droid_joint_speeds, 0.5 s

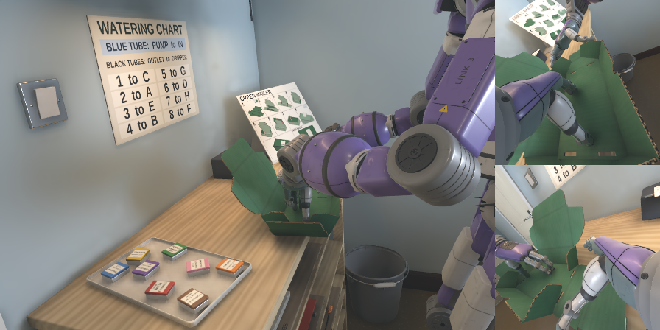R joints 20 17 -4 65 87 -66 -23, 423 -114 854, -24 83 -51, 96 28 0, 96, tips 17 -36 107, 21 129 107, 4 130 108, -13 130 104. L joints 30 31 -45 92 58 -54 -35, 397 67 835, 2 -2 -100, -40 92 -2, 96, tips 15 10 123, 23 -106 124, 6 -106 125, -10 -41 66. Torso joints 539. Base. Camera 173 869 1241, 39 -87 -30, -92 -37 -11

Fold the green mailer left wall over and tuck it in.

[-0.15, -0.05, -0.13, 0.32, -0.21, 0.13, 0.15, 0.00, -0.009, 0.001, -0.001, 0.000, 0.000, 0.000, 0.000, 0.000, 0.000, 0.000, 0.000, 0.000, 0.00, 0.00, 0.00, 0.00, 0.00, 0.00, 0.00, 0.00, 0.000, 0.000, 0.000, 0.000, 0.000, 0.000, 0.002, 0.000, 0.001, 0.000, 0.000, 0.000, 0.000, 0.000, 0.000, 0.000]
